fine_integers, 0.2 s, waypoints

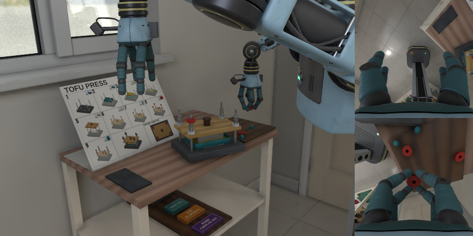R 189 -517 117, 0 -1 -100, 51 -86 1, 4, tips 19 -10 131, 19 10 131, -19 10 131, -19 -9 131. L 495 86 347, 0 0 -100, 0 -100 0, 112, tips 19 66 131, 19 -66 131, -19 -66 131, -19 66 131. Base. Camera 335 778 489, 11 -95 -31, -99 -10 -3
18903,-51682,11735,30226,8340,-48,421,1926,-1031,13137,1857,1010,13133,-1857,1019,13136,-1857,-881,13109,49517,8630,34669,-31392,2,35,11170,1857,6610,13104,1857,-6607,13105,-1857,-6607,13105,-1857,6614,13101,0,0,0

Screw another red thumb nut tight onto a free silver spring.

22337,-48310,15256,29279,11490,-46,0,1904,-619,12998,1857,410,12907,-1857,407,12908,-1857,-444,12890,49489,8620,34689,-31390,3,23,11170,1857,6610,13105,1857,-6607,13105,-1857,-6607,13105,-1857,6614,13102,2,3,-2
